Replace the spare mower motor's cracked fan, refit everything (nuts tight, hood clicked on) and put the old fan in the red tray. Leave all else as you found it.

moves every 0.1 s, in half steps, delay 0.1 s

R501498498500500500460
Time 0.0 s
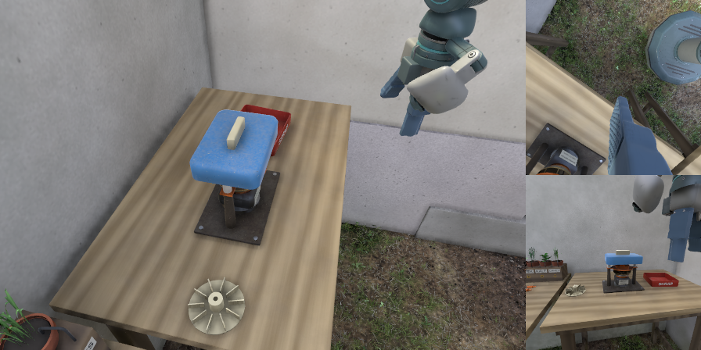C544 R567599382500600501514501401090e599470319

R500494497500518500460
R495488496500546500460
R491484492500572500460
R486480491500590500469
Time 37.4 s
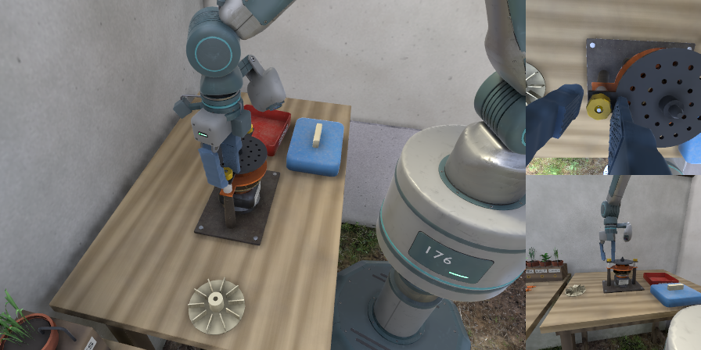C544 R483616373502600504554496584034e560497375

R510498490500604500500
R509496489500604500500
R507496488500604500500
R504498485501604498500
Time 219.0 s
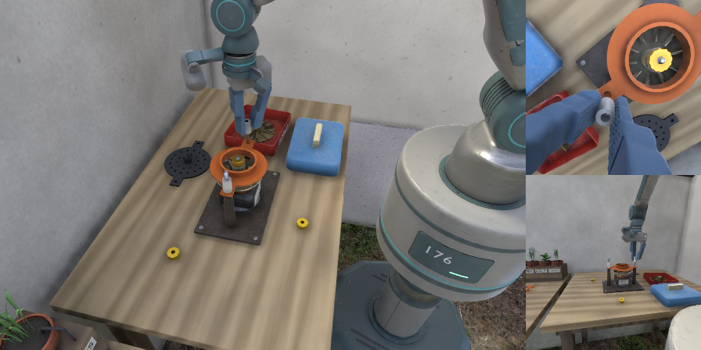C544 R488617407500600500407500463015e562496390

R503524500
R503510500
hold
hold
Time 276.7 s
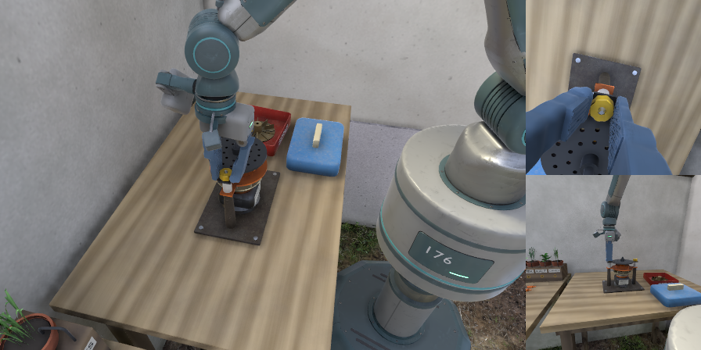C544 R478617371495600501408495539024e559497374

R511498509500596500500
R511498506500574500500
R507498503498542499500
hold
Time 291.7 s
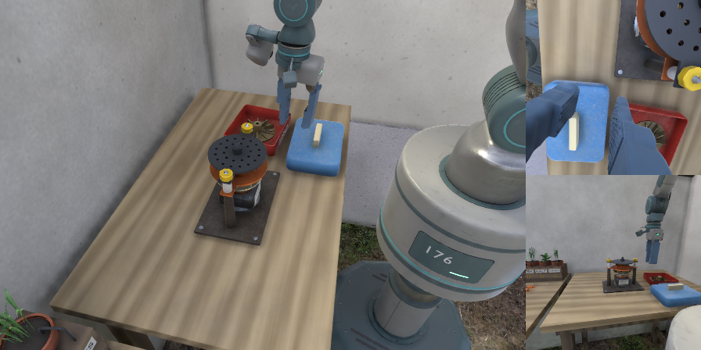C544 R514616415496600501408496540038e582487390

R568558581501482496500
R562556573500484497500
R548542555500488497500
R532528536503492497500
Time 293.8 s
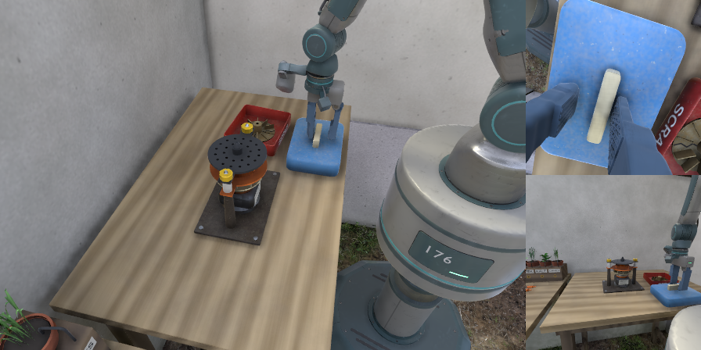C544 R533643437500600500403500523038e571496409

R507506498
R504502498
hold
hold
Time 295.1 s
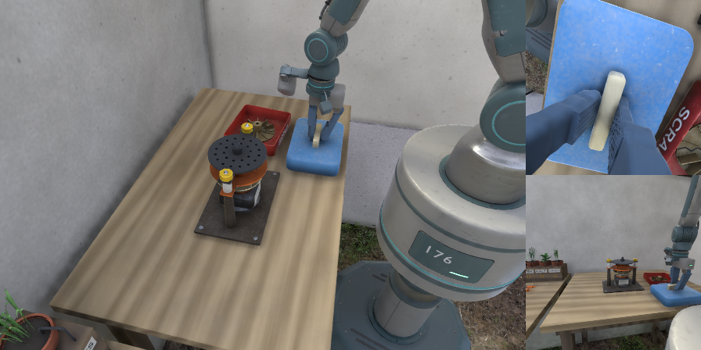C544 R534645437500600500403500523015e570497410

R501450498
R498418496
R493394492
R485382483
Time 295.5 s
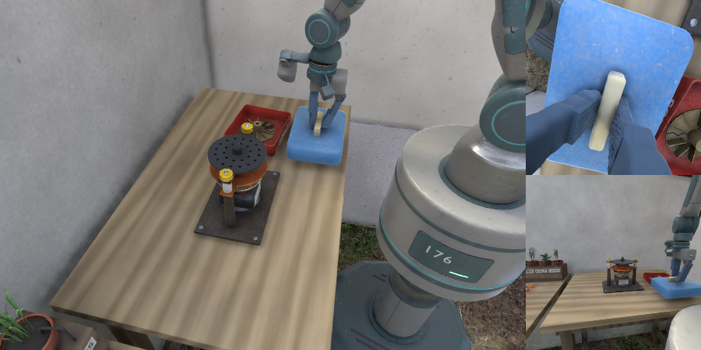C544 R533632436500600500403500523015e577492404

R476384473
R459390462
R448400450
R435416437
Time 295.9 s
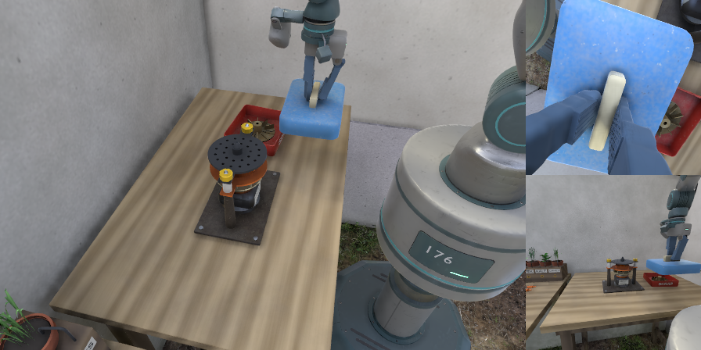C544 R528611431500600501403500523015e590485392

R427434428
R419454422
R415470418
R411484415
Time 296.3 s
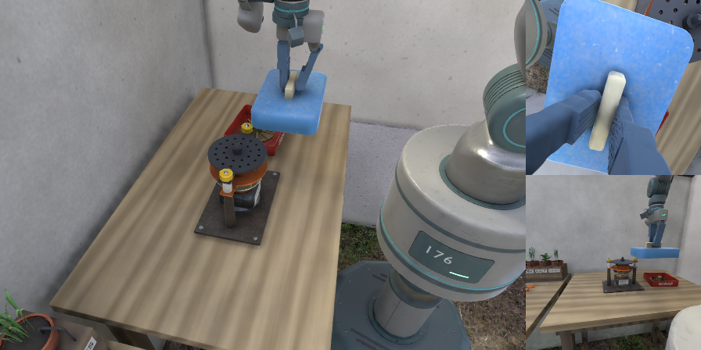C544 R509595414501600501403500523015e589484387

R410498414
R415510418
R422518424
R444518445
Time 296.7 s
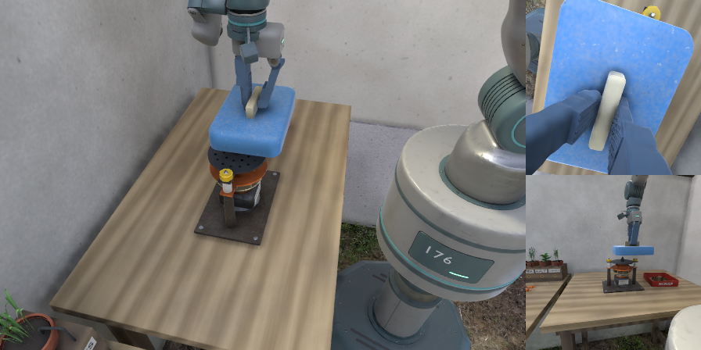C544 R492595398501600501403501523015e577488384

R465516467
R484508485
R497502495499502502500
hold
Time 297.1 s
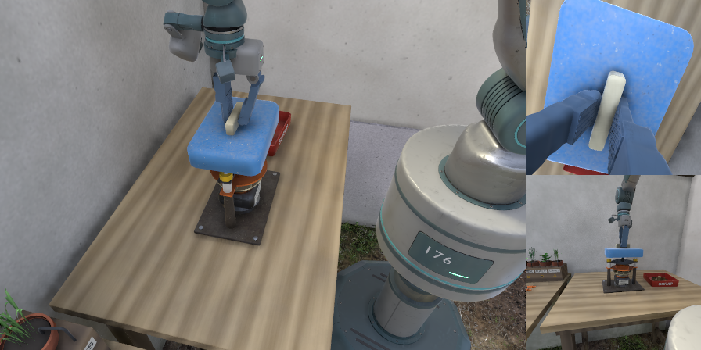C544 R483598389500600500403500523015e569492381

R503498503
hold
hold
hold
R503496503
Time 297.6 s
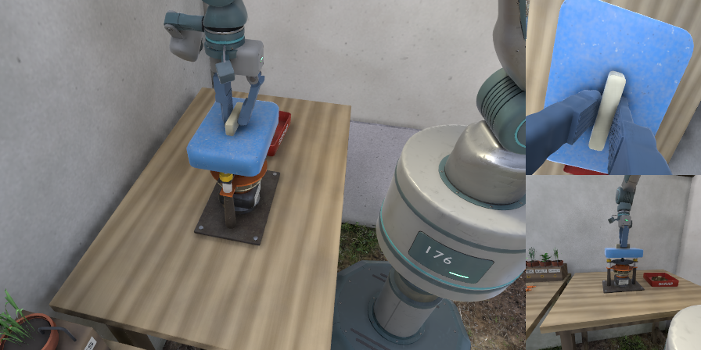C544 R483599389500600500403500524015e569492381

hold
hold
hold
R503508500500498500500
R504520501
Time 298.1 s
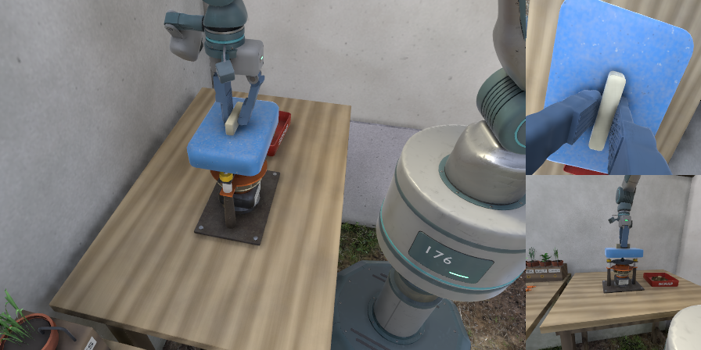C544 R483599389500600500403500524015e569492382

R504528501
R503530500
R503528500
R503524500
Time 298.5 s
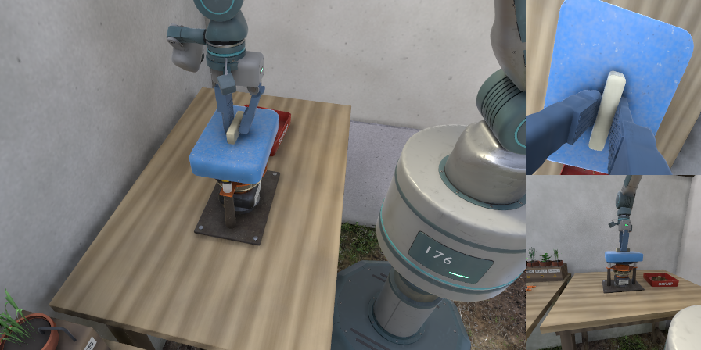C544 R483605389500600500403500523015e566493382

R504522501
R504526501
R504534501
R504542501
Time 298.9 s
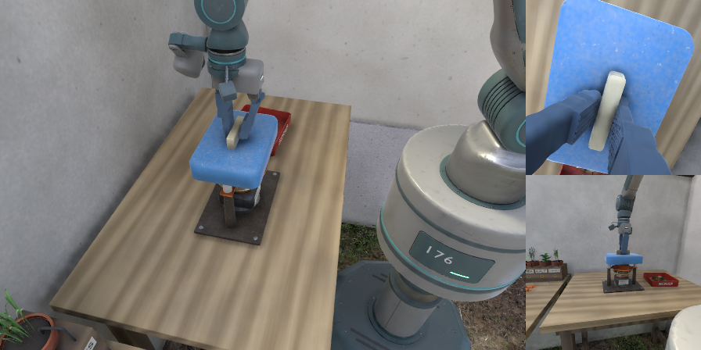C544 R483607389499600500403499523015e565494382

R504542498
hold
hold
R504530498
R504518498
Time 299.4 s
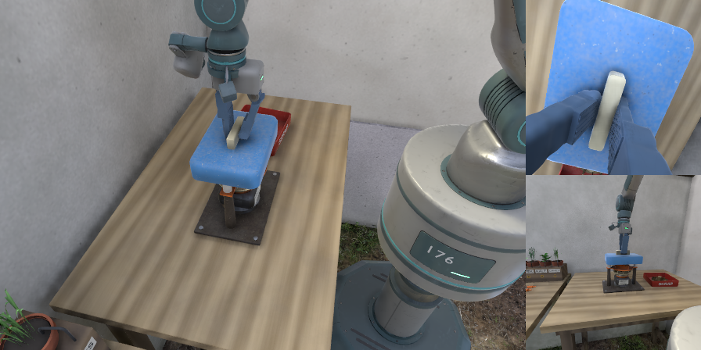C544 R483607389499600500403499523015e564494382

R504506498
R504496498
R506492499
hold
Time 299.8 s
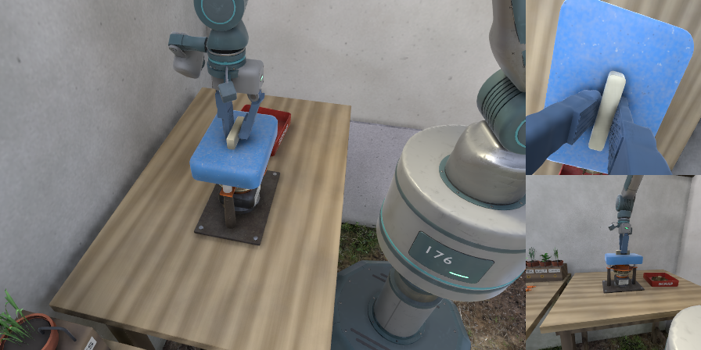C544 R483607389499600500403499523015e565494382

hold
R504494498498500499523
hold
hold
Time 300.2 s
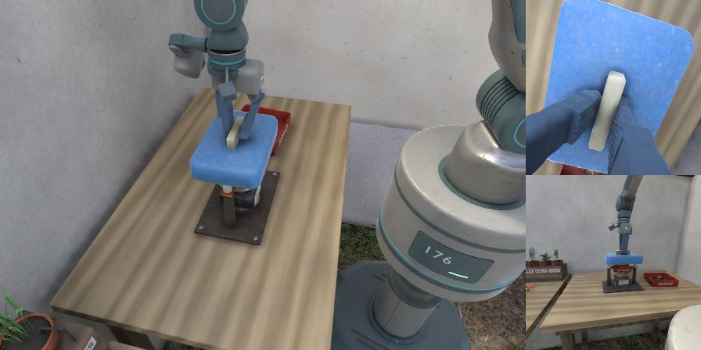C544 R483607389499600500403499523016e566493382

hold
R504494501
R500492503
R499482502
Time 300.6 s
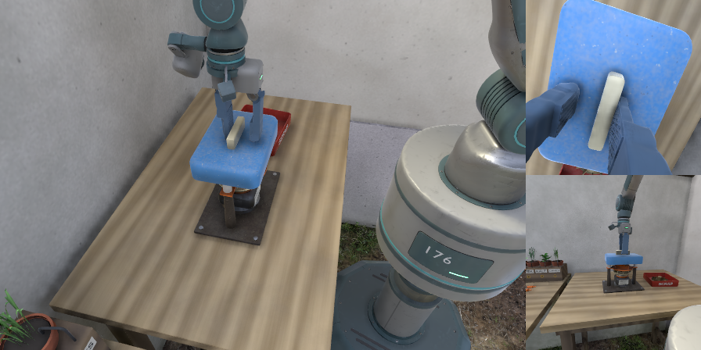C544 R483607389500600500403500523038e565493382

R499466502
R502442501
R504420501
R504404501
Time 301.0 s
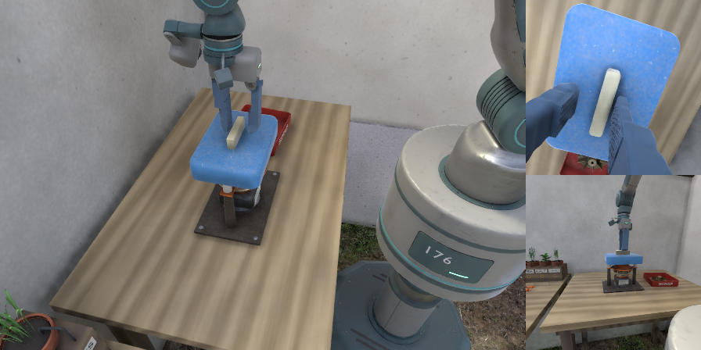C544 R482600389500600499403500523038e568492382

R503394500
R503406500
R504434501
R502462501
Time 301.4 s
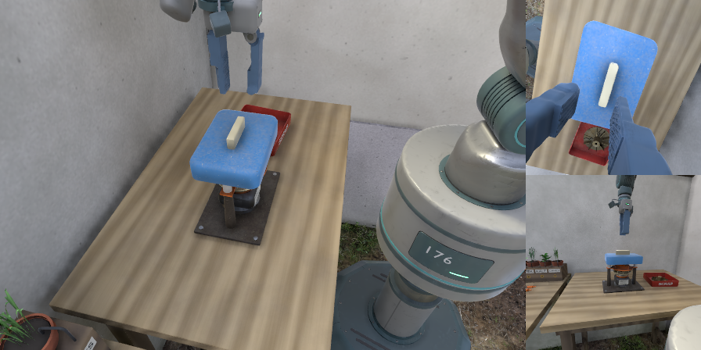C544 R483579389500600500403500523038e575489381

R502484501
hold
hold
hold
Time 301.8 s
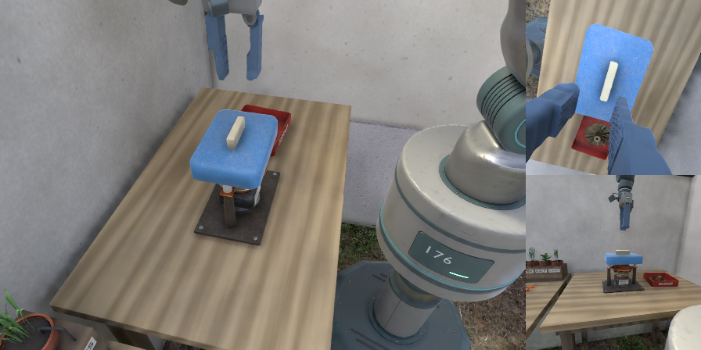C544 R482574389500600500403500523038e575489381

hold
hold
hold
hold
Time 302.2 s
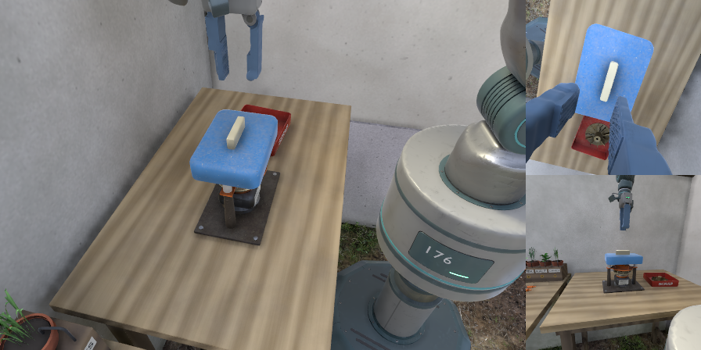C544 R482574389500600500403500523038e575489381

hold
hold
hold
hold
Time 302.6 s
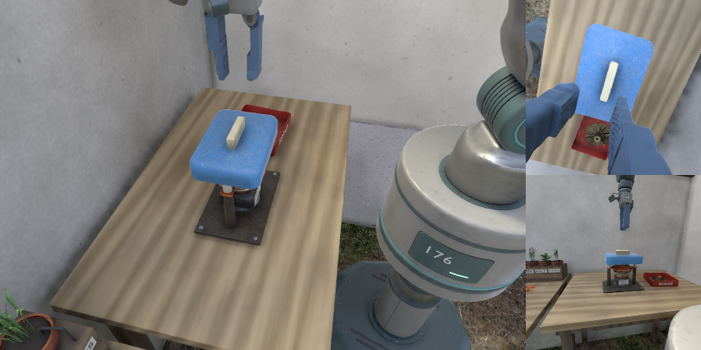C544 R482574389500600500403500523038e575489381

done
